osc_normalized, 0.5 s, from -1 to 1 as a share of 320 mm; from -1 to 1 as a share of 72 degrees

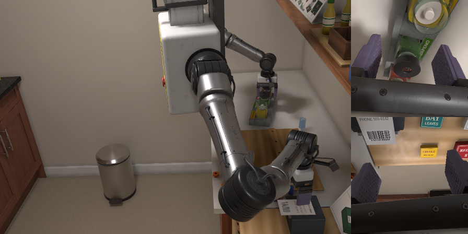R 280 -350 1066, 0 0 -100, 0 -100 0, 94. L 432 467 994, 0 0 -100, -96 28 0, 74. Base. Camera -105 -1217 1861, 3 87 -49, 99 -8 -8

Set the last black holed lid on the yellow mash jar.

[0.000, 0.000, 0.000, 0.000, 0.000, 0.000, -1.00, -0.072, -0.436, -0.055, 0.001, -0.001, 0.456, -0.57, 0.000, 0.000, 0.000]
